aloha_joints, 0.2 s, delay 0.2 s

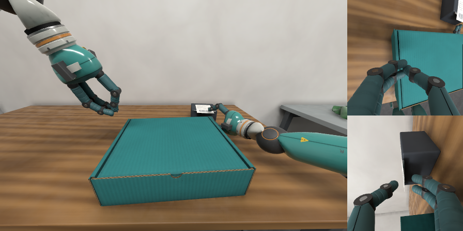R joints 41 40 -49 76 -80 -13 -45, 666 -163 874, 90 43 -8, -7 -3 -100, 25, tips 0 -22 146, 12 21 147, -12 21 147. L joints 58 58 -39 111 -107 81 -32, 493 164 968, 30 -30 -90, -4 -95 30, 0, tips 0 4 144, 12 -4 146, -12 -5 146. Torso joints 484. Base. Head 0 24. Camera 201 0 1075, 91 0 -40, 0 -100 0
[1.018, 1.013, -0.676, 1.942, -1.863, 1.417, -0.562, 0.00, 0.000, 0.004, 0.144, 0.012, -0.004, 0.146, -0.012, -0.005, 0.146, 0.720, 0.705, -0.847, 1.325, -1.393, -0.234, -0.784, 0.20, 0.000, -0.022, 0.146, 0.012, 0.021, 0.147, -0.012, 0.021, 0.147, 0.484, 0.000, 0.000, 0.000, 0.000, 0.416]

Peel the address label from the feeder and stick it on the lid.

[1.016, 1.012, -0.677, 1.940, -1.863, 1.416, -0.563, 0.00, 0.000, 0.003, 0.144, 0.012, -0.003, 0.146, -0.012, -0.005, 0.145, 0.742, 0.679, -0.844, 1.254, -1.656, -0.215, -0.522, 0.21, 0.000, -0.023, 0.146, 0.012, 0.021, 0.147, -0.012, 0.021, 0.147, 0.485, 0.000, 0.000, 0.000, 0.000, 0.416]
